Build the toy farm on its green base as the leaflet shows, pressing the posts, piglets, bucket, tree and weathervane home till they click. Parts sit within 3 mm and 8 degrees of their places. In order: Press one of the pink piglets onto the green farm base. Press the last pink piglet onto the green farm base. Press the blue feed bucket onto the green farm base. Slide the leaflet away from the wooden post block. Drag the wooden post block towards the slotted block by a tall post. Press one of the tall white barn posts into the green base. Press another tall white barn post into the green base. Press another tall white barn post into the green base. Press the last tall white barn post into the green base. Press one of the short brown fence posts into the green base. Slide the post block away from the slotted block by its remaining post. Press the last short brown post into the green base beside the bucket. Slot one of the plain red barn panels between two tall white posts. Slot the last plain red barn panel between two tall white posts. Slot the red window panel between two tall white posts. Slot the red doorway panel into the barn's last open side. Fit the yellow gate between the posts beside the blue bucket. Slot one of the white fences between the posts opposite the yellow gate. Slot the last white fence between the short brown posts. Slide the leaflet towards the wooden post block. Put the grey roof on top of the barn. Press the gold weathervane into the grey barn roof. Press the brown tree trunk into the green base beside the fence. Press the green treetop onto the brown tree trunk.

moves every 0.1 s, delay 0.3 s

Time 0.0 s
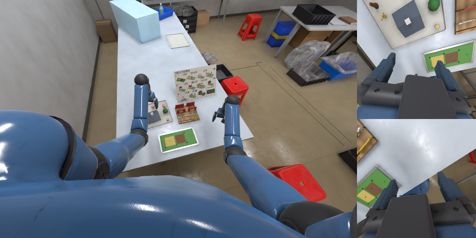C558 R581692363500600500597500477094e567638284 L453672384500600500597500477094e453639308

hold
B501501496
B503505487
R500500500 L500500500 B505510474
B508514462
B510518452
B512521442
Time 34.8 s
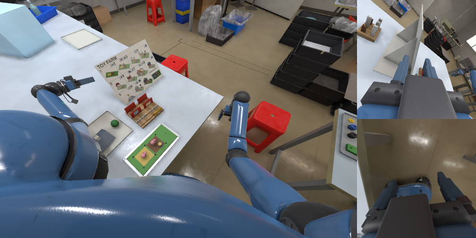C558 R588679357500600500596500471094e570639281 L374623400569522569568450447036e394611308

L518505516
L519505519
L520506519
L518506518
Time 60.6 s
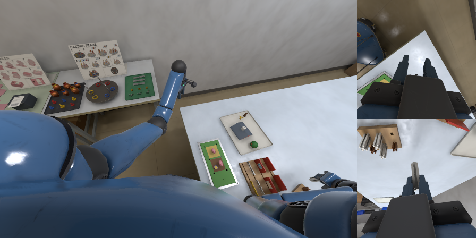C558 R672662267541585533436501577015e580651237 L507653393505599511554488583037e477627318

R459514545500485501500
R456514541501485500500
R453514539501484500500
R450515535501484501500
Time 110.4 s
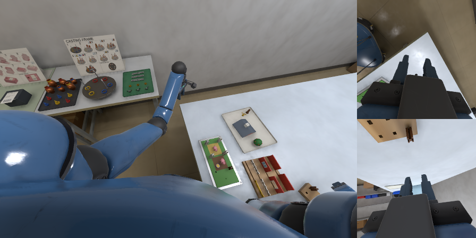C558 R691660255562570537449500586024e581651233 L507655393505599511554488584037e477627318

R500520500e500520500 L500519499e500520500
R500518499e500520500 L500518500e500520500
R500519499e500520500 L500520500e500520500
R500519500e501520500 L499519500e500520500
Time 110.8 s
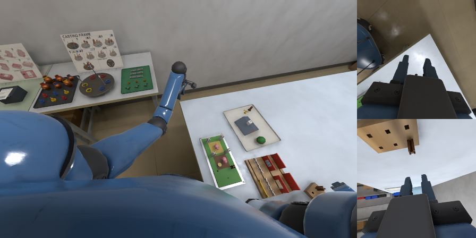C558 R691661255562570537449500586024e581651233 L508655393505599511554488584037e477627318

R500515500e502520500 L499515500e500519501
R500508500e502514500 L500508500e501513502
hold
hold
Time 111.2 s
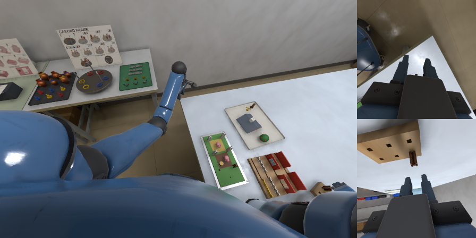C558 R691660255562570537449500586024e581651233 L507655393505599511554488583037e477627318

hold
hold
hold
R500505500
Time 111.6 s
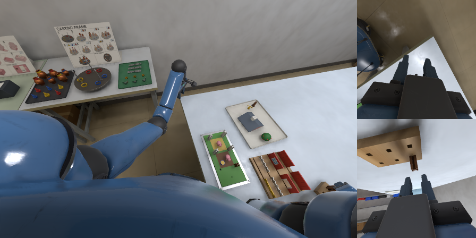C558 R691659255562569537449500586024e582650233 L507653393505599511554488583037e477627318

R500511499
R500516499
R499519500
R500517500
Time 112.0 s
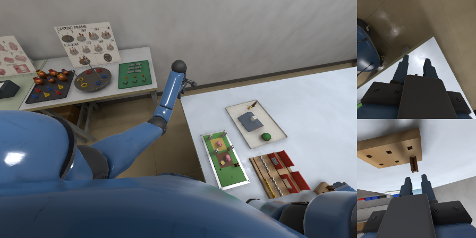C558 R691660255562570537448500586024e582651233 L507653393505599511554488583037e477627318

R500513500
R500507500
R500502500
hold
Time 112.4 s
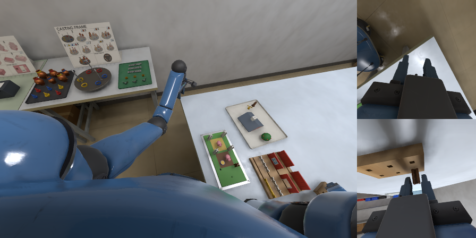C558 R691668255562570537448500586024e579651233 L507653393505599511554488583037e477627318

R499500500500500500476
hold
hold
hold
hold
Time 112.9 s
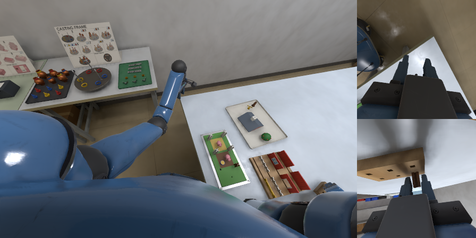C558 R691669255562570537448500586022e578651233 L507654393505599511554488583037e477627318

hold
R506499501
R512499503
R518499505
R522499507
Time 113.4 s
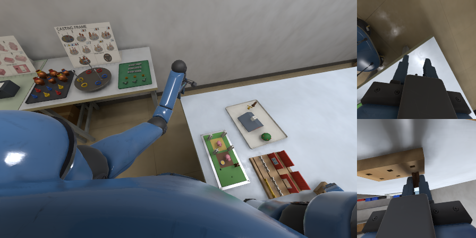C558 R691669255562570537449500586015e578651233 L508654393505599511554488583037e477627318

R526499508
R529499508
R529499508
R529499509
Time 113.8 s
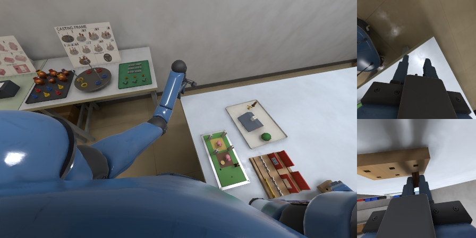C558 R700669257561570537449500586015e585649234 L507654393505599511554488583037e477627318

R529499509
R529499509
R529499508
R529499508
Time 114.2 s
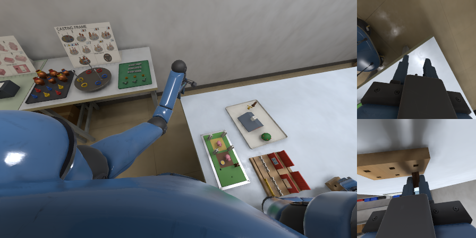C558 R713669261561570537448500586015e597645235 L507653393505599511554488583037e477627318

R529499508
R529499509
R529499509
R529499508
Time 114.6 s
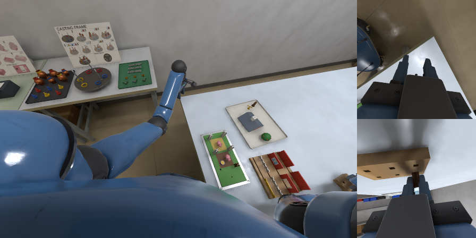C558 R727669265561570537449500586015e610637237 L507654393505599511554488583037e477627318

R530500508
R529500508
R524499507
R518499505
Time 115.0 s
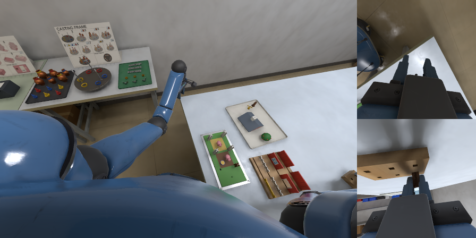C558 R740669269561570537448500586015e623627239 L507654393505599511554488583037e477627318

R509499503
hold
hold
R500499499
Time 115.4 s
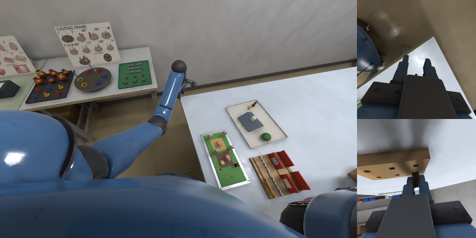C558 R750669271562570537449500586015e635610241 L507654393505599511554488583037e477627318

hold
hold
hold
hold
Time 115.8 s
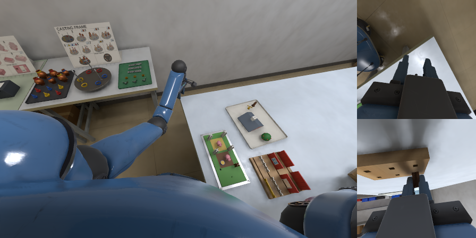C558 R750669271561570537448500586015e637608241 L507654393505599511554488583037e477627318

hold
R500498500
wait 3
R500500500500504500500
R500499500500508500500
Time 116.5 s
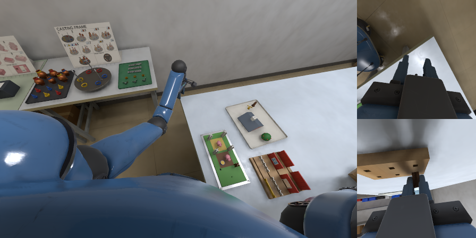C558 R750669271562570537449500586015e637608241 L507654393505599511554488583037e477627318

R499500500500509500500
R499500500500508500500
R500500500500505500500
hold
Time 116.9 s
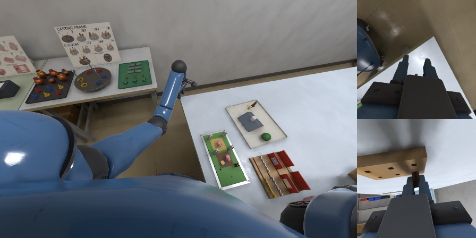C558 R750668272564570532455500589015e635610243 L507654393505599511554488583037e477627318

hold
hold
R499492500
R498484501
R491478506500498500500
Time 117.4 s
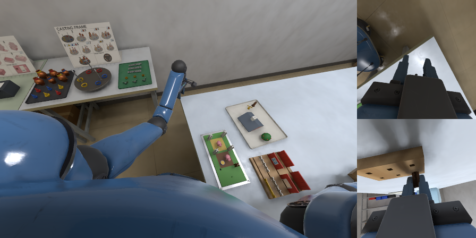C558 R750669272566570528461500592015e633613244 L507654393505599511554488583037e477627318

R482475512500496500500
R469478519500494500500
R460481525500492500500
R456484529500490500500
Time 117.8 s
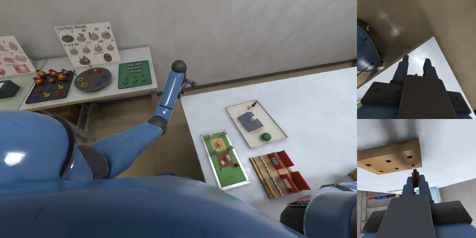C558 R748662273566570529460500592015e631616244 L507654393505599511554488583037e477627318

R455486530500489500500
R454488530500489500500
R454490529500489501500
R456492529500489501500
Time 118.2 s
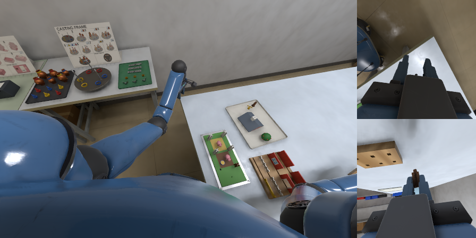C558 R732653283562570536450500587015e619629246 L507654393505599511554488584037e477627318

R459493527500489500500
R469495520500491500500
R480498513501494501500
R490499507
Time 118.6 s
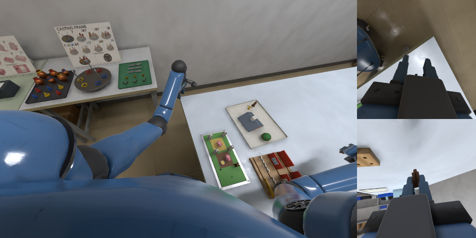C558 R712649296556570545437501577015e608637248 L507654393505599511554488583037e477627318

R497500502500499500500
hold
hold
L500499500
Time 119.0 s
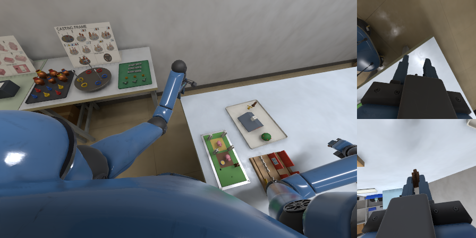C558 R702647302551570550430500571015e604640249 L508654393505599511554488583037e477627318

R500496500e501496500 L500496500e500497500
R500491500e501491500 L500491500e500492500
R500486500e500485500 L500486499e500486500
R500481500e500481500 L499481499e500481500
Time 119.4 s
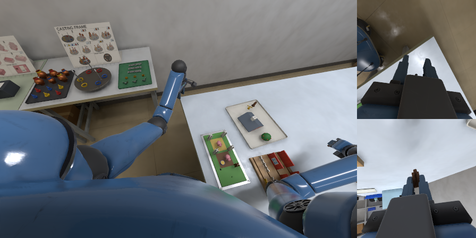C558 R702647302551570550430500571015e604640249 L508653393505599511554488584037e477627318

R500476499e501479500 L499476500e500479501
R500473499e502479501 L500474500e501478502
R500476500e501479500 L500477500e501479501
R500480500e500480500 L500480500e500480500
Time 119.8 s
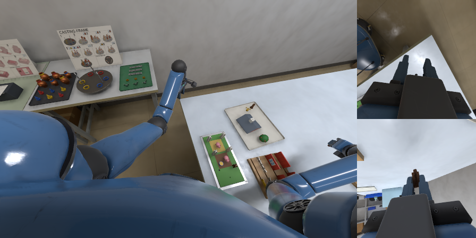C558 R702647303551570550430500571015e604641249 L507653393505599511554488583037e477628318

R499481500e500480500 L500480500e500480500
R499480500e500480500 L500479499e500480500
R500481500e500480500 L500481499e500480500
R500480500e500480500 L500481500e500480500
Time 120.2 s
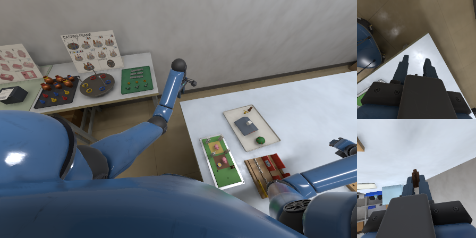C558 R702646302551570550430500571015e604640249 L507652393505599511554488583037e477627319

R500479500e500480500 L500480500e500480500
R500480500e500480500 L500479500e500480500
R500480499e500480500 L500480500e500480500
R500480499e500480500 L500480500e500480500
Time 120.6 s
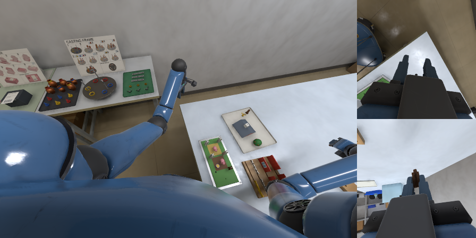C558 R702646303551570550430500571015e604640249 L508652393505599511554488583037e477627319

R500480500e500480500 L499480500e500480500
R499480500e500480500 L499480500e500480500
R499480500e500480500 L500480499e500480500
R500482500e500480500 L500482499e500481499
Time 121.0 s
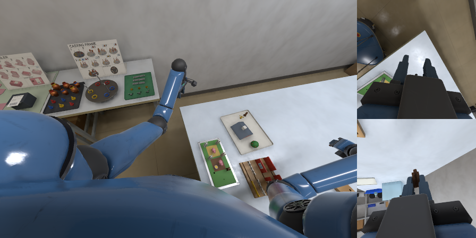C558 R702646302551570550430500571015e604640249 L508652393505599511554488583037e478627319

R500486500e498481499 L500486500e499482498
R500491499e498488499 L500491500e499488499
hold
R500499500
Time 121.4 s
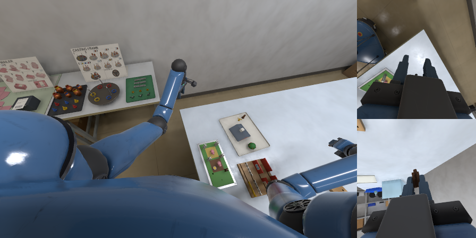C558 R702646302551570550430500571015e604641249 L507653393505599511554488583037e477628318

hold
hold
hold
B500500498
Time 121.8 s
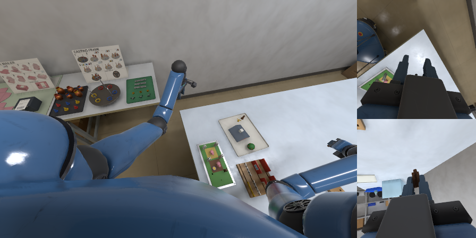C558 R702647302551570550430500571015e604640249 L507654393505599511554488584037e477627318

B497500488
B494500473
B490499457
B488499445
B486500438
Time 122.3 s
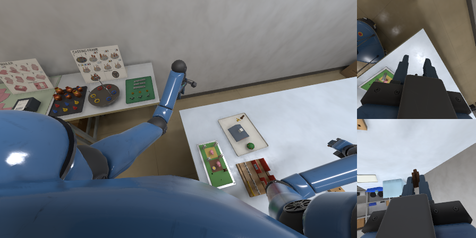C558 R702647302551570550430501571015e604640248 L508654393505599511554488584037e478627318

B485500435
B486500438
B488500446
B491500457
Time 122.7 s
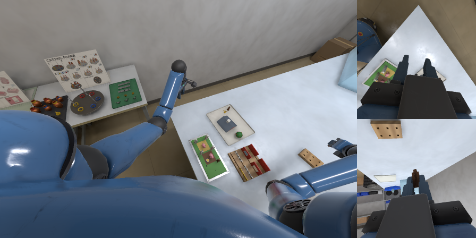C558 R702648302551570550430500571015e603640249 L507653393505599511554488583037e477627318

B494500473
hold
hold
R498499502 B500500500
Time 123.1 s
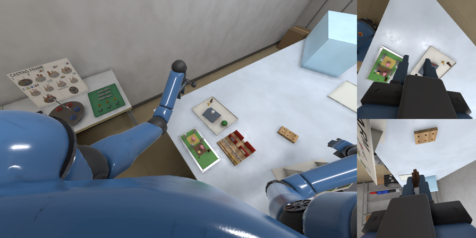C558 R702647303551569551429500571015e604640250 L507653393505599511554488583037e477627319

R495495502500499500500
R488492504500498500500
R472498511500496500500
R455507518500493500500
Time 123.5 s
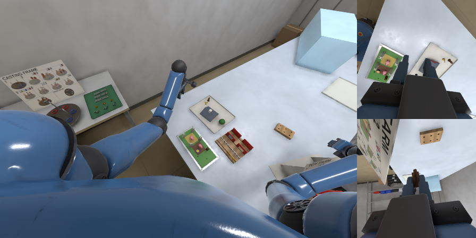C558 R702647302551570550430500571015e604640249 L508653393505599511554488584037e477627318

R447511522500491500500
R445513523500490500500
R444515521500490500500
R444516519501490501500
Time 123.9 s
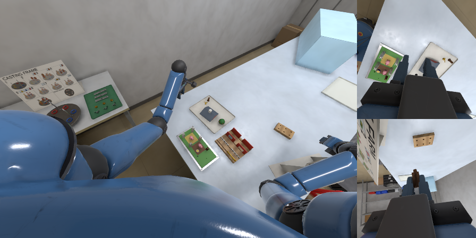C558 R690647308548570553425500566015e596644249 L507653393505599511554488583037e477627319

R445517517501489501500
R445519515500489500500
R445521514500489500500
R444522512500489501500
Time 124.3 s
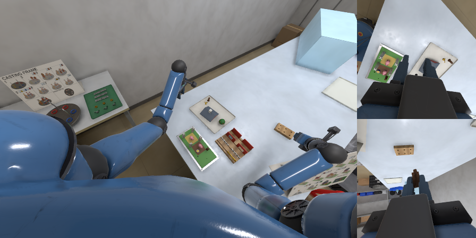C558 R666653317540569560416500555015e581650246 L508653393505599511554488584037e477627318

R444521509500488501500
R444522506500488500500
R444523504501488500500
R444523501501488500500
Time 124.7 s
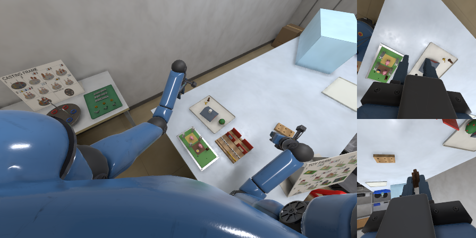C558 R641663324529570566408500540015e566653239 L508653393505599511554488583037e477627318

R444523498500487501500
R444523496500486501500
R444524494500486500500
R444524492500486500500
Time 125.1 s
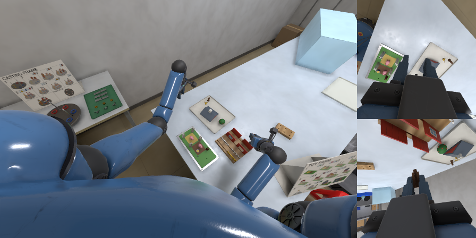C558 R615673326517569570403501523015e553653228 L508653393505599511554488583037e477627318

R445524489500485501500
R446525487501485501500
R446525485501484500500
R445525484500482500500
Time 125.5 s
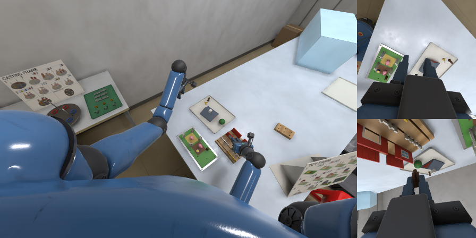C558 R587685323500570571400501499015e545650211 L508653393505599511554488583037e477627318

R446526483500482501500
R447528482500481501500
R450529482500481501500
R454529483500483501500
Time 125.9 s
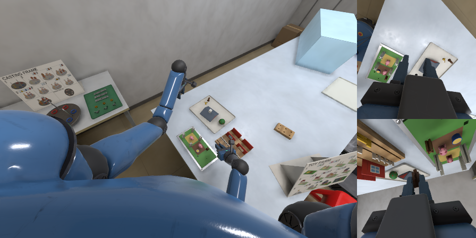C558 R566695317484570570403501477015e546647202 L508653393505599511554488583037e477627318

R466523488500487500500
R479515492500491500500
R490507497
R497502499
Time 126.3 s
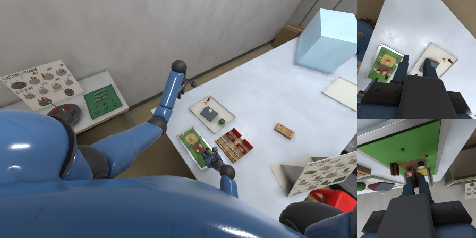C558 R544708309466569563412500452015e553646196 L508653393505599511554488583037e477627318

hold
hold
R500503500
R500507501
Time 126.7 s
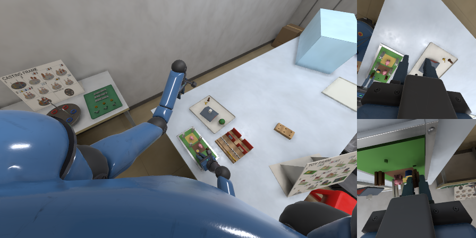C558 R538712307461569560417500445015e555646196 L508653393505599511554488583037e477627318

R500509501
R500509500
R500509499
R500511500
